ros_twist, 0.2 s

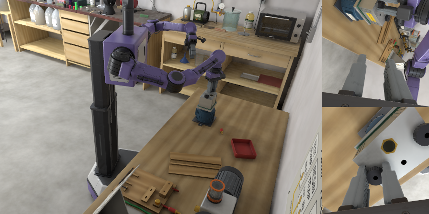R 558 26 192, 0 0 -100, -78 -63 0, 23. L 416 200 331, 19 -80 -58, 15 -56 82, 30. Base. Camera 452 -1417 934, -11 84 -53, 98 17 6

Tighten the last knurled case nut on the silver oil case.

right_twist: {linear: {x: 0.002, y: 0.003, z: 0.000}, angular: {x: -0.01, y: 0.00, z: -2.13}}
right_gripper: {position: 0.017}
left_twist: {linear: {x: 0.000, y: 0.000, z: 0.000}, angular: {x: 0.00, y: 0.00, z: 0.00}}
left_gripper: {position: 0.030}
cmd_vel: {linear: {x: 0.000, y: 0.000}, angular: {z: 0.00}}
